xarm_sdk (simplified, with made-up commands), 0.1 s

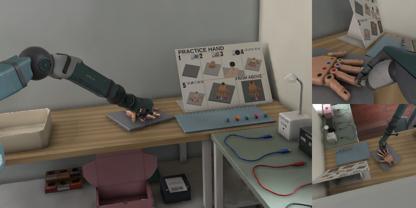R 461 709 43, -15 54 -83, 90 42 11, 0, tips 15 40 124, 17 52 126, 7 43 71. Base. Camera 718 -734 591, -13 94 -32, 99 12 -6
arm.set_servo_cartesian([460.5, 708.6, 42.7, 172.6, -33.4, 118.8])
arm.set_gripper_position(0)
arm.move_thumb(15.4, 39.9, 124.3)
arm.move_index(16.5, 52.0, 125.6)
arm.move_middle(6.7, 43.3, 71.5)
base.move(0.0, 0.0, 0.0)

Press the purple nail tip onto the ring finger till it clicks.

arm.set_servo_cartesian([459.6, 708.7, 35.6, 173.0, -33.2, 118.6])
arm.move_thumb(15.0, 41.9, 123.8)
arm.move_index(16.9, 49.4, 124.6)
arm.move_middle(6.6, 43.2, 72.0)
base.move(-0.1, 0.0, 0.0)
